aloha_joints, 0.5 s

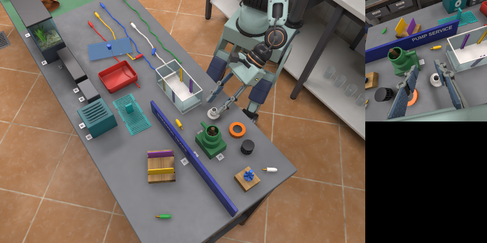R joints -4 9 28 133 -78 40 -60, 494 88 110, 63 -28 -72, -41 -91 0, 46. Torso joints 293. Base. Camera 1028 313 963, -41 -29 -86, -56 83 -1
[-0.067, 0.155, 0.489, 2.316, -1.368, 0.692, -1.055, 0.33, 0.293, 0.000, 0.000, 0.000]

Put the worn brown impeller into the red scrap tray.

[-0.027, 0.135, 0.490, 2.124, -1.244, 0.605, -1.430, 0.30, 0.293, 0.000, 0.000, 0.000]
